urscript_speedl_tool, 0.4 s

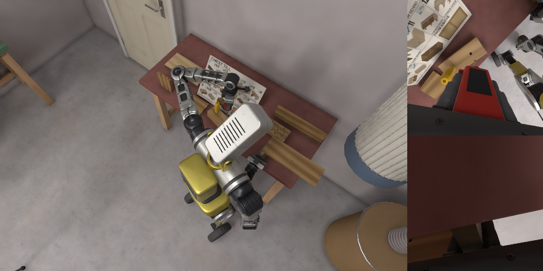R 350 1504 628, 60 -24 76, -79 -1 62, 18. L 120 1269 801, 0 100 0, -17 -1 -99, 42. Base. Camera 1580, -2 90 43, 100 2 0

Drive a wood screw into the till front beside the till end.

speedl(in_tool([-0.028, -0.012, 0.003, -0.17, 0.00, -0.76]), a=5) # right
rq_move(254) # right
speedl(in_tool([0.000, 0.000, 0.000, 0.00, 0.00, 0.00]), a=5) # left
rq_move(181) # left
set_base([0.000, 0.000, 0.000])
